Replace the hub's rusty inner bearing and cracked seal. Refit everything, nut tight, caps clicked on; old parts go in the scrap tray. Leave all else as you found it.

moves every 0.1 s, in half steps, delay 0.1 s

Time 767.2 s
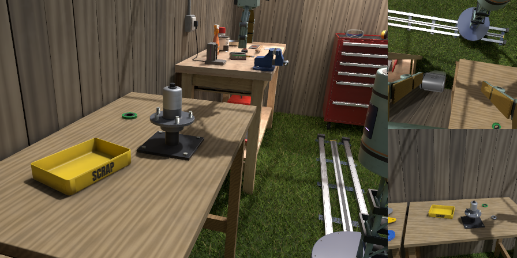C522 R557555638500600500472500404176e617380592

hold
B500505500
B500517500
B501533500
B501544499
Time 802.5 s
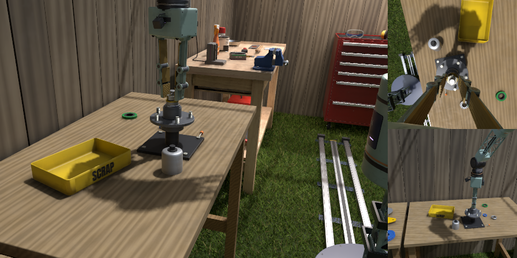C522 R483573506500600500420500559041e564402510

hold
hold
hold
R500500500500490500500
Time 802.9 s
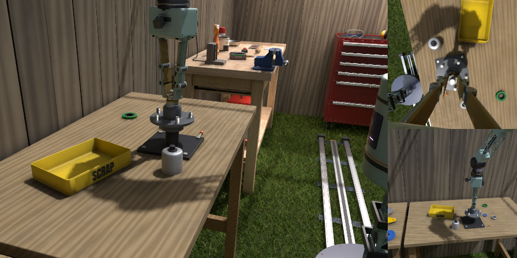C522 R483573506500600500420500559029e564402510

R500500500500458500500
R500500500500430500500
R500500500500418500500
R500500500500416500500
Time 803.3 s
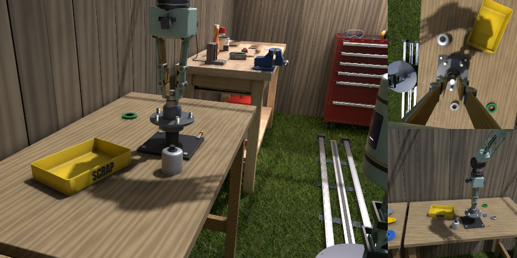C522 R483573506500600500406500535029e564402510

R500500500500416500500
R500500500500418500500
R500500500500418500500
R500500500500416500500
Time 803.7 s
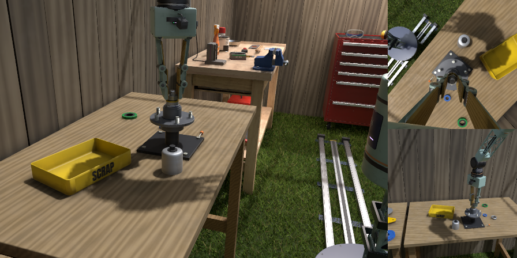C522 R483573506500600500403500474029e564402510

R500500500500416500500
R500500500500418500500
R500500500500418500500
R500500500500416500500
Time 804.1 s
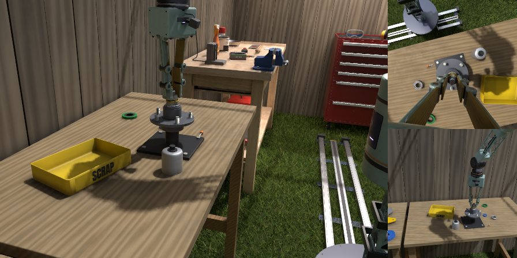C522 R483573506500600500442500418029e564402510

R500500500500416500500
R500500500500416500500
R500500500500418500500
R500500500500416500500
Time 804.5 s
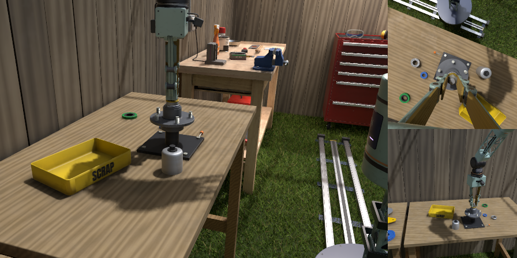C522 R483572506500600500501500400029e564402510

R500500500500416500500
R500500500500418500500
R500500500500418500500
R500500500500416500500
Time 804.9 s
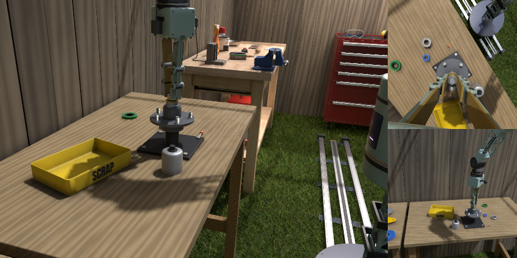C522 R483572506500600500559500419029e564402510

R500500500500416500500
R500500500500418500500
R500500500500418500500
R500500500500416500500
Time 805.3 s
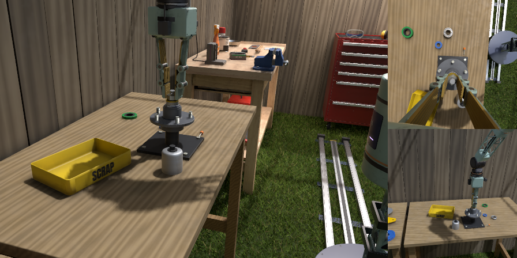C522 R483572506500600500595500468029e564402510

R500500500500416500500
R500500500499418502500
R500500500500418500500
R500500500500416500500
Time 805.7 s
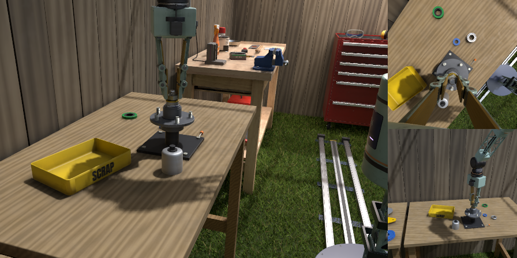C522 R483572506500600500596500529029e564402510

R500500500500416500500
R500500500500416500500
R500500500500416500500
R500500500500418500500
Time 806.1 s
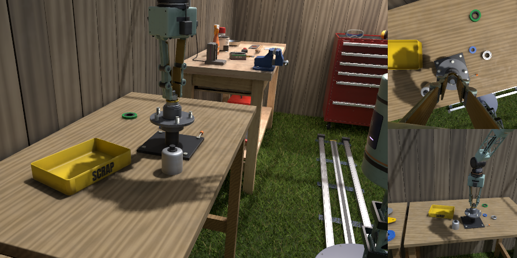C522 R483572506500600500567500575029e564402510

R500500500500418500500
R500500500500432500500
R500500500500464500500
hold
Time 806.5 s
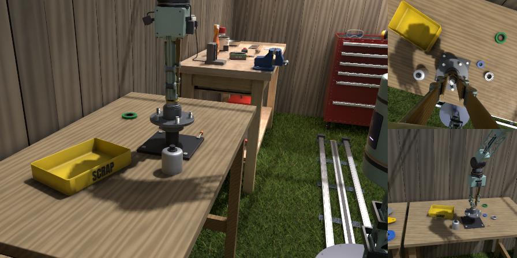C522 R483572506500600500515500599029e564402510

hold
R500500500500500500512
hold
hold
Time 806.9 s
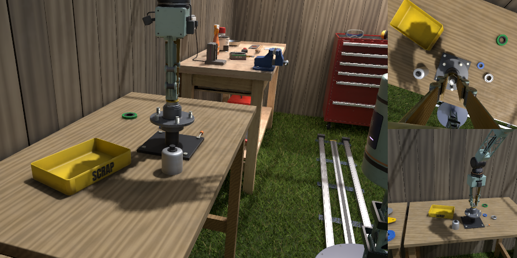C522 R483572506500600500511500599030e564401510

hold
R500500500500504500500
R500500500500532500500
R500500500500564500500
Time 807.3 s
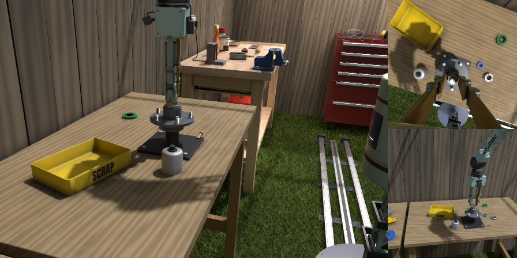C522 R483572506500600500512500599041e564401510

R500500500500580500500
R500500500500584500500
R500500500500584500500
R500500500500584500500
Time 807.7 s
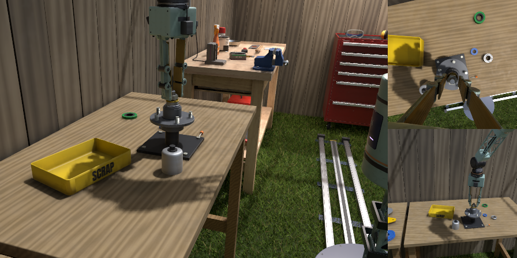C522 R483572506500600500567500574041e564401510

R500500500500582500500
R500500500500582500500
R500500500500582500500
R500500500500584500500
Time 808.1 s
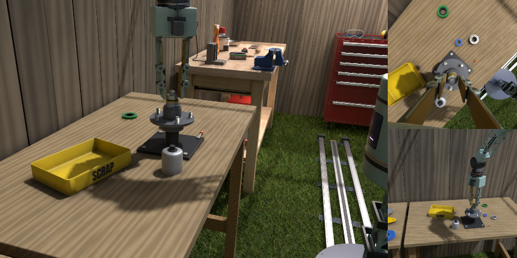C522 R483572506500600500598500522041e564401510

R500500500500584500500
R500500500500582500500
R500500500500582500500
R500500500500584500500
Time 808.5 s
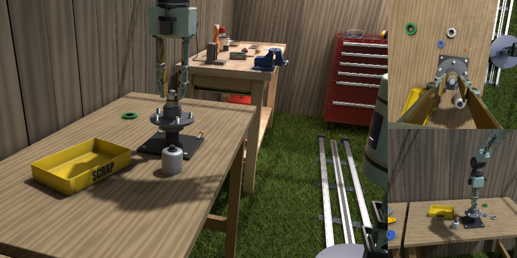C522 R483572506500600500592500461041e564401510

R500500500500582500500
R500500500500582500500
R500500500500582500500
R500500500500584500500
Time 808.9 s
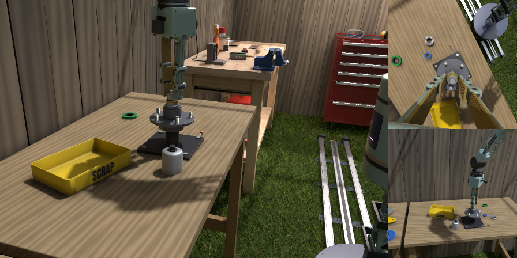C522 R483572506500600500553500415041e564401510

R500500500500584500500
R500500500500584500500
R500500500500582500500
R500500500500582500500
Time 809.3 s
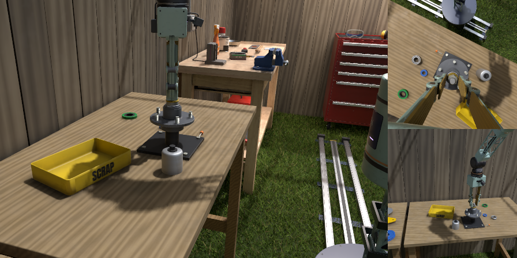C522 R483572506500600500501500400041e564402510

R500500500500582500500
R500500500500584500500
R500500500500584500500
R500500500500582500500
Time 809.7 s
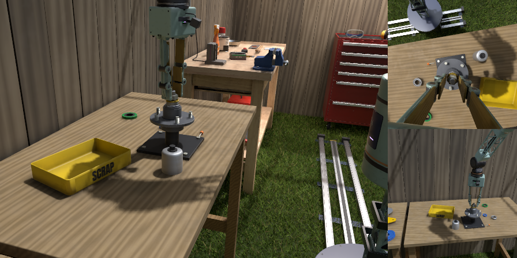C522 R483572506500600500436500423041e564402510

R500500500500582500500
R500500500500584500500
R500500500500584500500
R500500500500582500500
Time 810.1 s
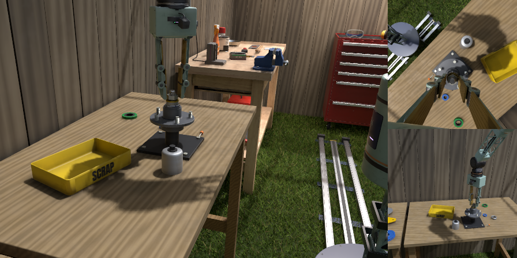C522 R483572506500600500406500467041e564402510

R500500500500582500500
R500500500500582500500
R500500500500582500500
R500500500499576502500
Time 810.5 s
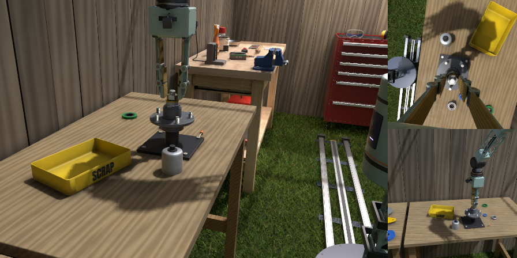C522 R483572506501600500406500534041e564402510

R500500500499546502500
R500500500500516500500
hold
hold
